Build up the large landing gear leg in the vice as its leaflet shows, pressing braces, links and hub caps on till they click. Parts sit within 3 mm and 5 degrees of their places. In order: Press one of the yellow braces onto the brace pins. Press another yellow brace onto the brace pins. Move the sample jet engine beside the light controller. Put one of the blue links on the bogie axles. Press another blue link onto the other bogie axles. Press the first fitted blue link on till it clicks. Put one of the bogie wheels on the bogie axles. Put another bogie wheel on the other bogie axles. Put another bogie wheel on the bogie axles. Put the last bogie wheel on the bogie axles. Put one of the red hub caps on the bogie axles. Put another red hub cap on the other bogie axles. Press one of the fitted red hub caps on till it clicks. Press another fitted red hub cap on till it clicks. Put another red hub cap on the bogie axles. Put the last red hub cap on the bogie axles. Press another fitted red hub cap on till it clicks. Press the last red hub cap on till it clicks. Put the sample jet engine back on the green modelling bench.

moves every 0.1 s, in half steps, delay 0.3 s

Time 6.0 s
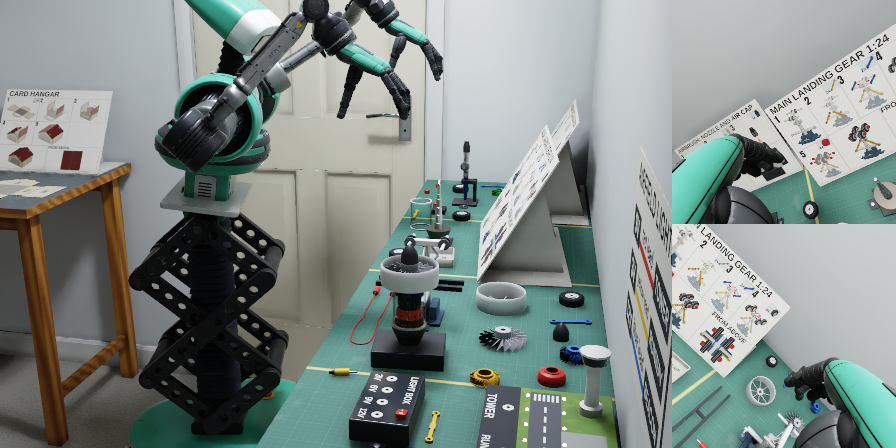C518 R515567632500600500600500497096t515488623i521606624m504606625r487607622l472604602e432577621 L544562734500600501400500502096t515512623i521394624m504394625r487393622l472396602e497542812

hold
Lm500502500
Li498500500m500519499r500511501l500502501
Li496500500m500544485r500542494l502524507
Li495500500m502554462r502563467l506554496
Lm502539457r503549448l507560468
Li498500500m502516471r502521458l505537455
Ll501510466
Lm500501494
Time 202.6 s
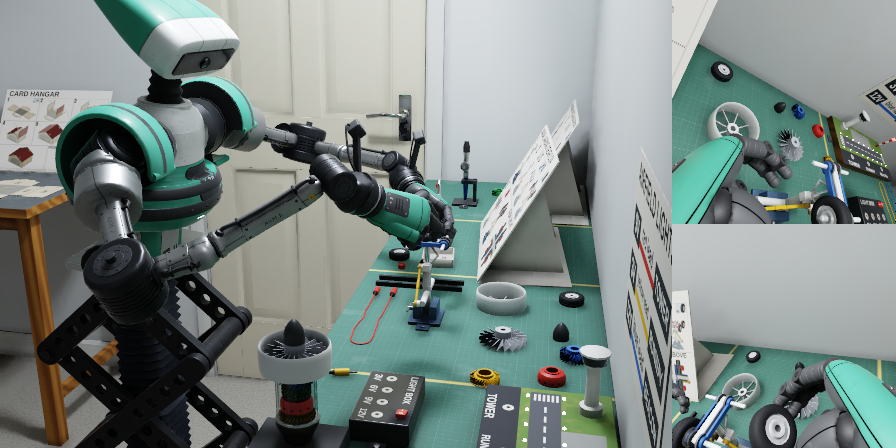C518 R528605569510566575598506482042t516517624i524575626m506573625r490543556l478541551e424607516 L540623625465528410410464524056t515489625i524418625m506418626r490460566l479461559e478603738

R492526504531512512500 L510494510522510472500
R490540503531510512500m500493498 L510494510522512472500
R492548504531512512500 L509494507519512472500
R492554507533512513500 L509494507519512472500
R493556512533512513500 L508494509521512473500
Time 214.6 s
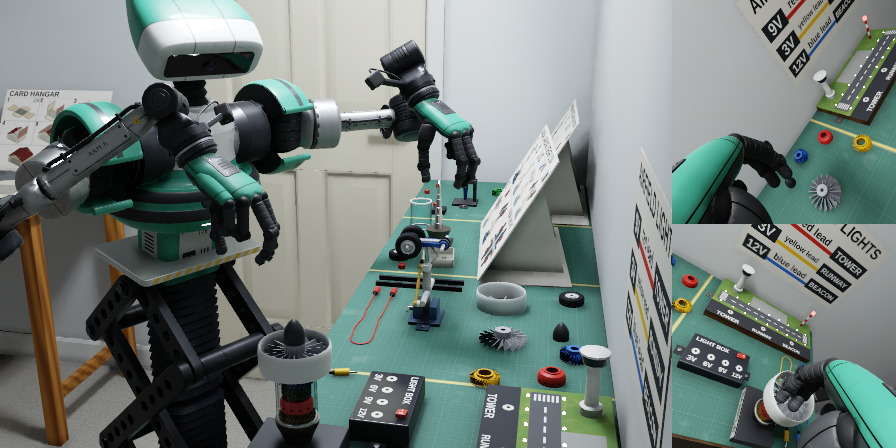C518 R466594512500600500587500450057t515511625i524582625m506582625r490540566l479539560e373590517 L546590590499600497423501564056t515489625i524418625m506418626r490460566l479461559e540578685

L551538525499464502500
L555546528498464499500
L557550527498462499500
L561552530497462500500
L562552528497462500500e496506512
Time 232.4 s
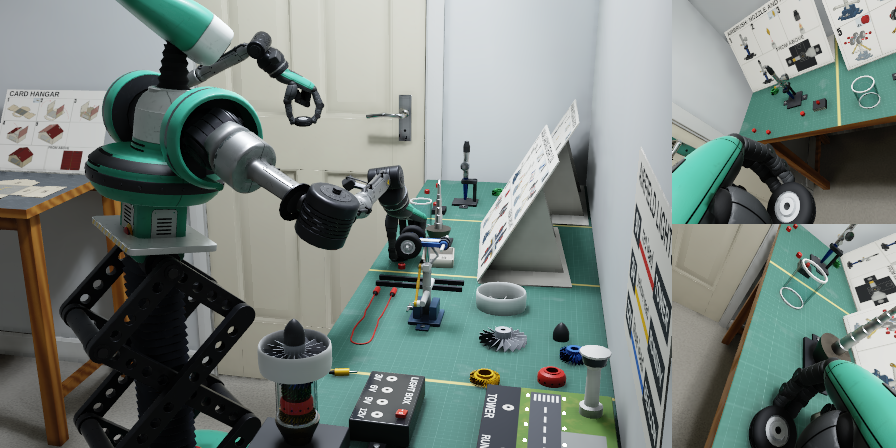C518 R533655687500600499550500587043t515516625i524574626m506573625r490540566l479539560e494605586 L475594779500600499404500472041t514482624i524426625m506426625r490457556l478458551e377580797

Rt501515497i499492499m500494498r500500497l501501497
Rt501515498i499491499m500492498r500500497l501501497
Rr500500497
Rr500500497l500500498
Rt500513498i500493499m500494499r500500497l500500498
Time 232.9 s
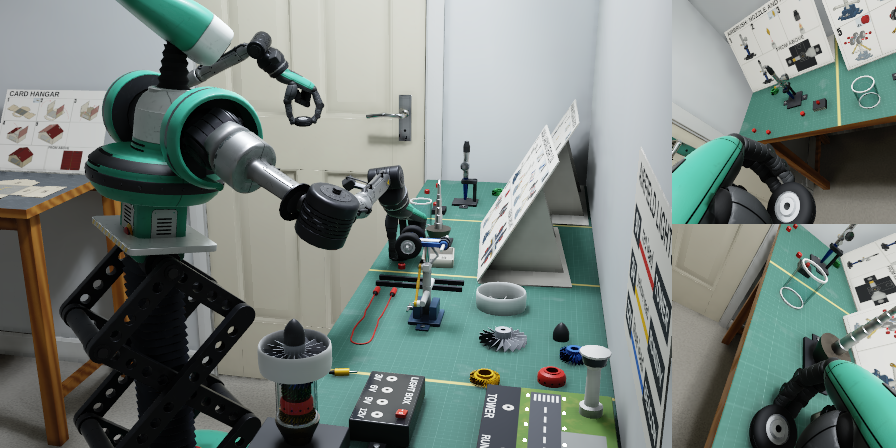C518 R533656687500600499550501586041t515518624i524575626m506573625r490540563l479540557e494605586 L475594779500600499404500472041t514482624i524426625m506426625r490457556l478458551e377580797

R500494500t500511498i500494499m500496499l500500498
R500460500r500501497l500501498e507480498
R500422500l500501498
R500404500500502500500m500495499
R498404499502504501500
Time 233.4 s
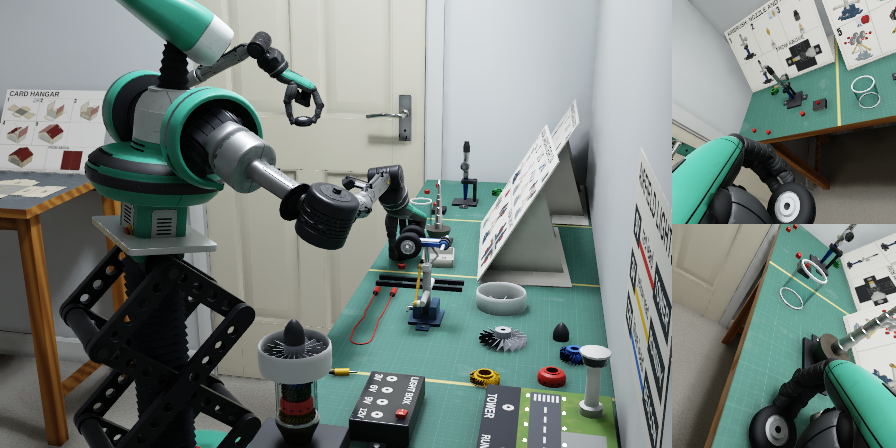C518 R533654687500600499550501587041t515517624i524574626m506573625r490540559l479540553e494605586 L475595779500600499404500472041t514482624i524426625m506426625r490457556l478458551e377580797

R500404497502508501500t501513498i499493499m500494498r499501499l500501499
R500404497499512502500t501511499i499494499
R498404496499514502500t501513498i499493499r500502499
R498404496500514500500t501515497i499492498m500494498
R498406496500514500500t501513498i499493499m500495499
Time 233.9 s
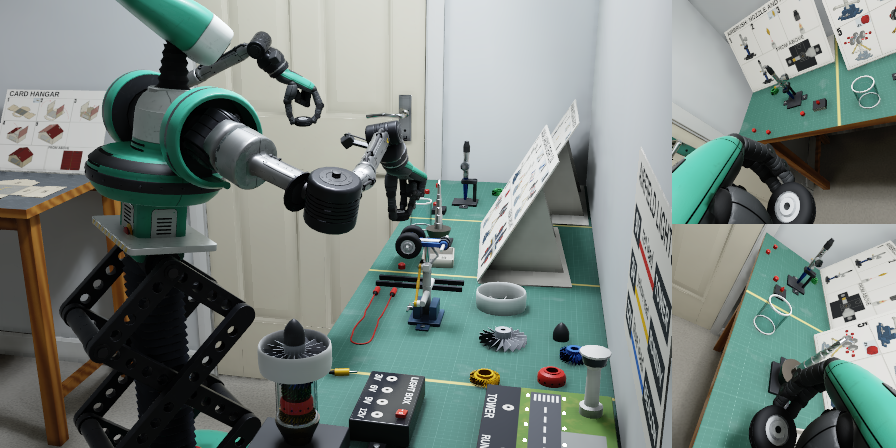C518 R533629687500600500554500584041t515517624i524574626m506573625r490542556l478542551e496598586 L475595779500600499404500472041t514482624i524426625m506426625r490457556l478458551e377580797

R499406494500516500500t501515498m500494499
R498406496499516502500i499492498m500493498
R498410496497514500500
R500444497498508499500
hold
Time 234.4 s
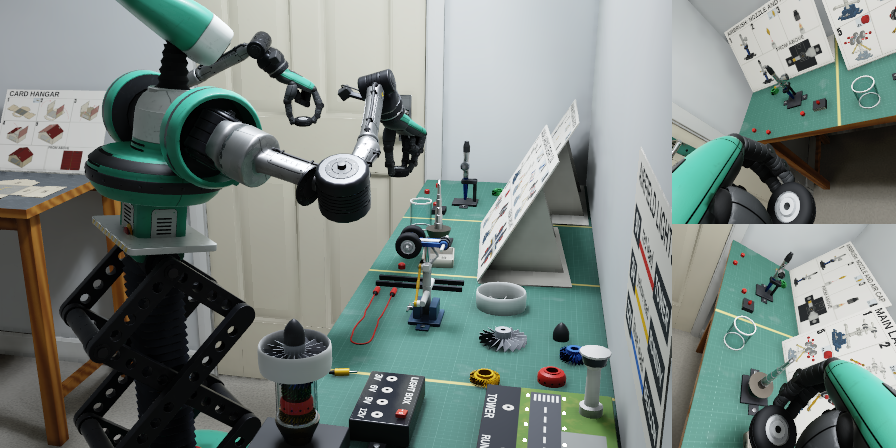C518 R533604685500600500566500576041t515518624i524574626m506573625r490543556l478542551e501594591 L475594779500600499404500472041t514482624i524426625m506426625r490457556l478458551e377580797

R500498500t501513498i499494500m500495499
Rt501511498m500496499
hold
B500498495
Lt502486498i499507499 B499495485
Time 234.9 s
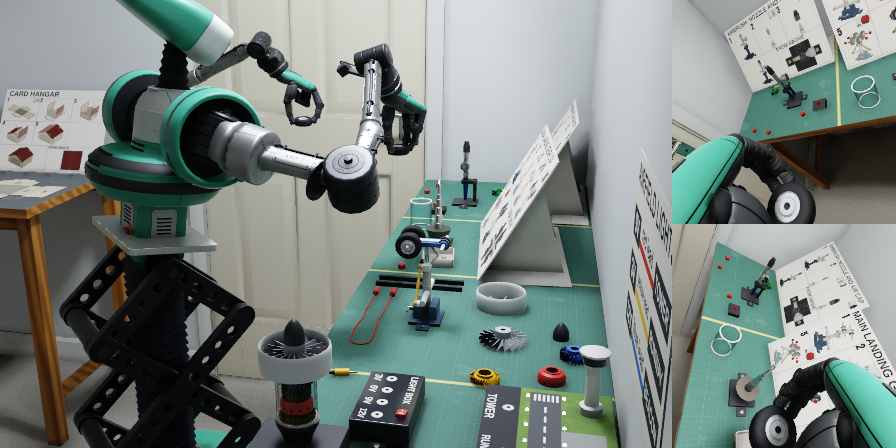C518 R533594685500600500569500572041t515517625i524574626m506573625r490543556l478542551e505591596 L475594779500600499404500472041t514482624i524426625m506426625r490457556l478458551e377580797

B499492473
R501500493502500501500 B499489462
B498486452
B497483444
B497481436
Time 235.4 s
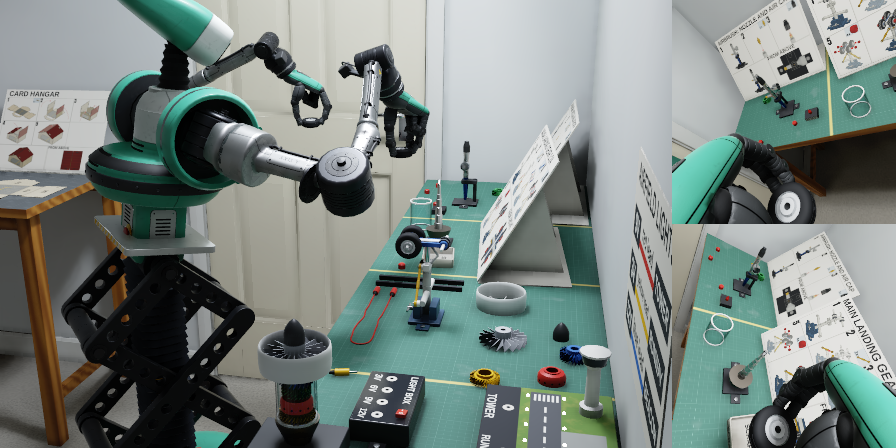C518 R534594675500600499573500568042t515517624i524574626m506573625r490543556l478542551e502591590 L482595773500600499403500478041t515482624i524427625m506426625r490457556l478458551e384580796

B497479429
B496478425
B496477422
B496476420
B496476421
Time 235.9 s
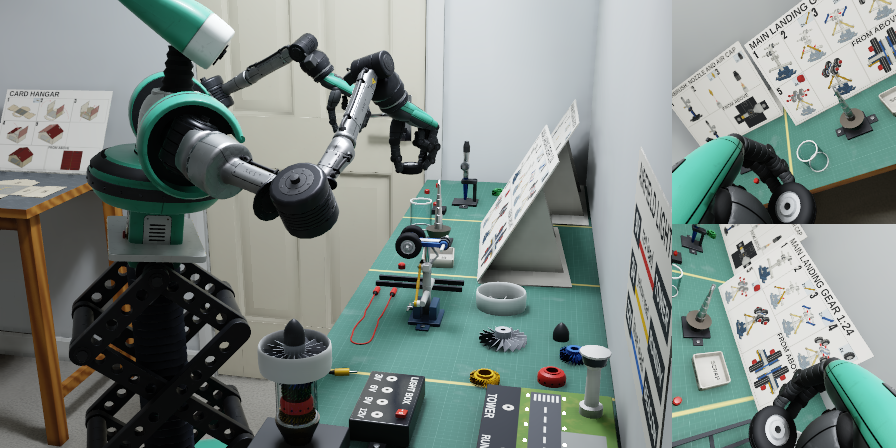C518 R535594635500600500587500549042t515517624i524574626m506573625r490543556l478542551e486591561 L507595742500600499400500501041t515482624i524427625m506426625r490457556l478458551e415580788

B496477423
Lt500485498i499506499 B496478427
B497480432
B497482439
R500500503 B498485448
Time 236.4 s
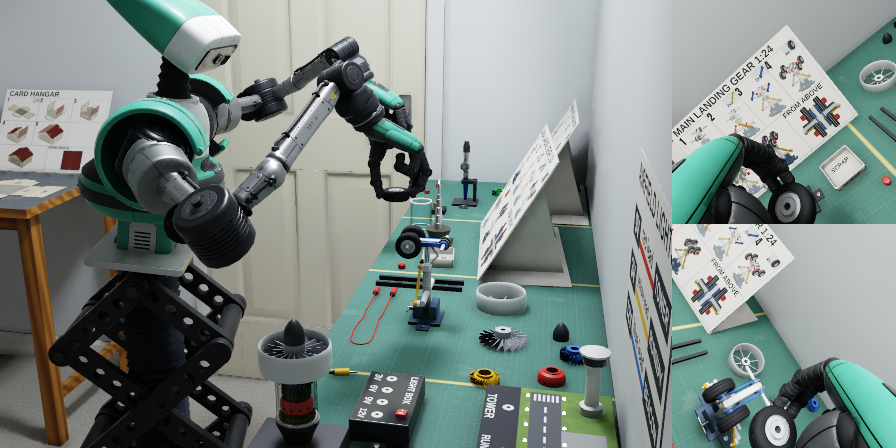C518 R523594585500600500598500522042t515517624i524574626m506573625r490543556l478542551e454591529 L527595695499600499404500530041t515482624i524427625m506426625r490457556l478458551e452580767

B498487458
B499490467
B499493478
B500497490
hold
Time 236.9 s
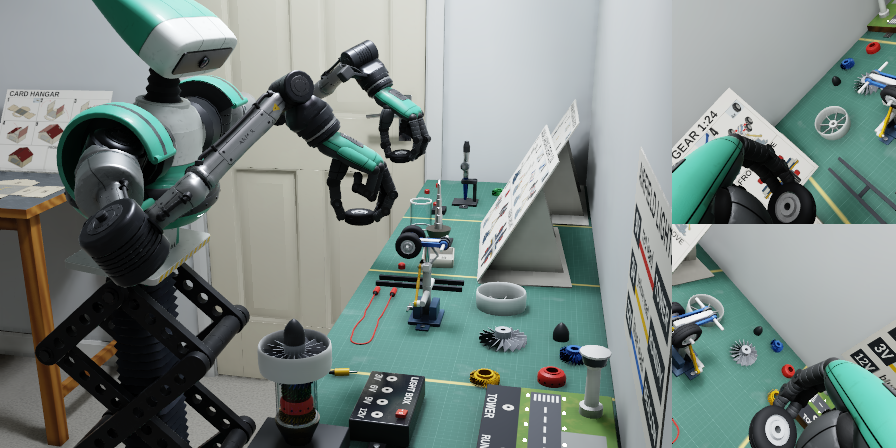C518 R506594555500600500600500502042t515517624i524574626m506573625r490543556l478542551e426591512 L532594662499600499412500548041t515482625i523426625m506426625r490457556l478458551e475580746

hold
hold
hold
hold
hold
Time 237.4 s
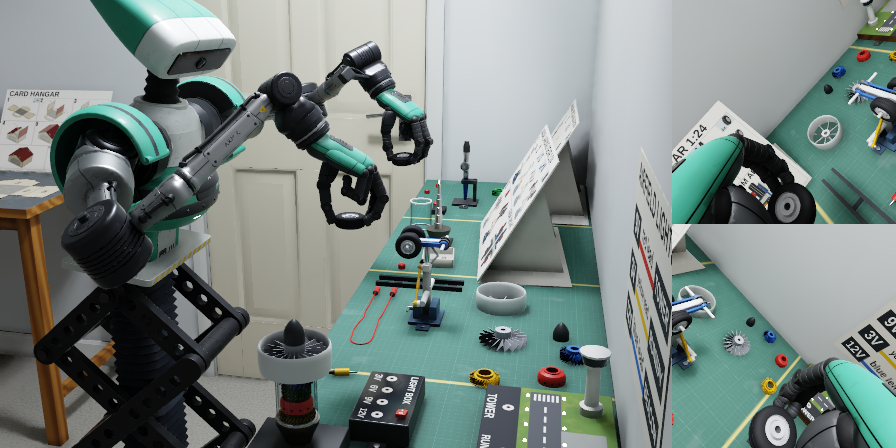C518 R504594551500600500600500500042t515517624i524574626m506573625r490543556l478542551e420591510 L533595658499600499414500550041t515482625i523426625m506426625r490457556l478458551e478580741

hold
R506506505504500498500 L510500490491492511500
R514514508507500498500 L523502477482486519500
R518520509510500497500 L529504472479484524500
R518520509510500497500 L528502474479482524500
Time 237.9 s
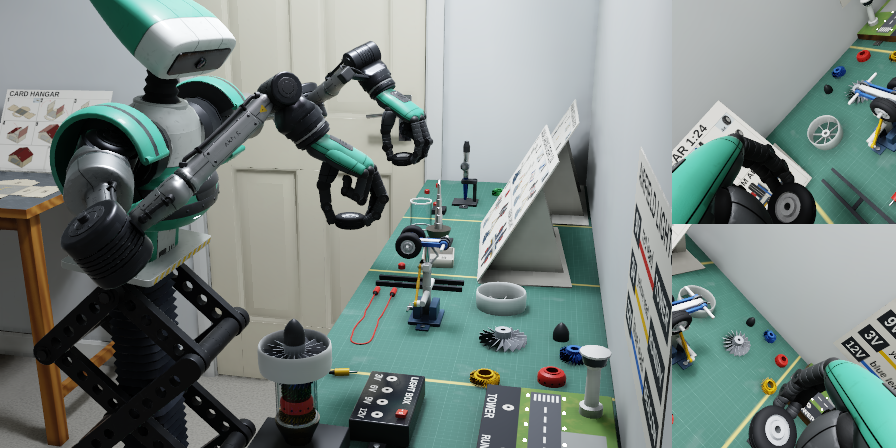C518 R504594551500600500600500500042t515517624i524574626m506573625r490543556l478542551e420591510 L533594657499600499413499550041t515482625i523426625m506426625r490457556l478458551e478580741

R518518509510500497500 L527502475479482524500
R515516510510500497500 L525502474480482522500t499486498
R515518510510500497500 L525504474480482522500
R518518509511500496500 L525504474479482524500
R518518509510500497500 L527504475479482524500
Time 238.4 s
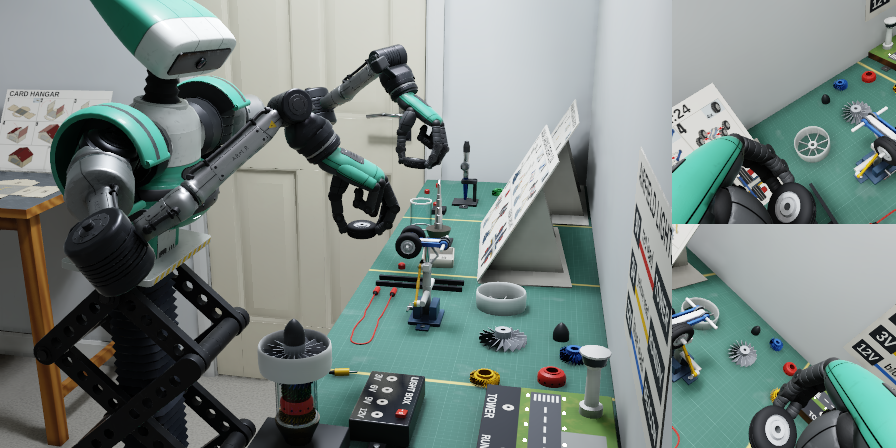C518 R509599554502600509600498500042t515517624i524574626m506573625r490543556l478542551e421594511 L540595650478595478408488536041t515482625i523426625m506426625r490457556l478458551e484582735

R515518510510500497500 L527502475478482521500
R515518510510500497500 L525504474478482521500t502485498
R515518510510500497500 L523506475479482524500
R518518509510500497500 L524506476479482524500
R518518509509500495500 L524510476480482522500
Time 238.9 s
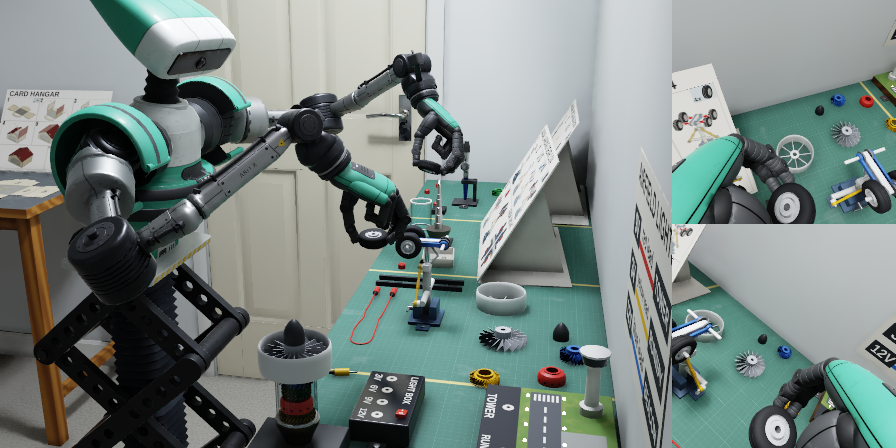C518 R514604557504598518600496500042t515517624i524574626m506573625r490543556l478542551e421598512 L546596642465582455407473525041t513483625i523427625m506426625r490457556l478458551e489585729

R517518511509500495500 L523514477480482522500
R515518510510500497500 L520518480479482524500
R515518510510500497500 L518524481479482524500e501514496
R517518511510500497500 L515530484479482524500
R517518511510500497500 L513540487480482522500
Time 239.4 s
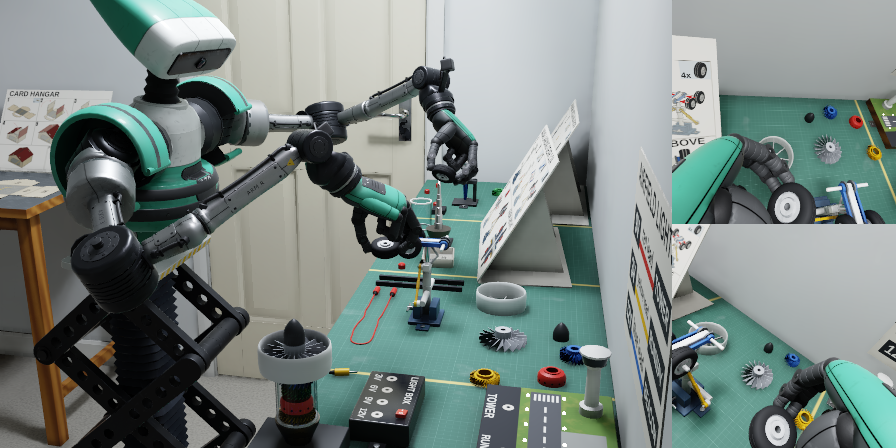C518 R518609560507596527600493500042t515517624i524574626m506573625r490543556l478542551e421601513 L552598634458563435411457516041t514482625i523427625m506426625r490457556l478458551e492589724

R518518509510500497500 L510550490480482522500
R517520508510500497500 L504562495479482524500
R515518510510500497500 L500570497477482523500
R517518511510500497500 L496568492477482523500
R517518511510500497500 L492558484479482524500
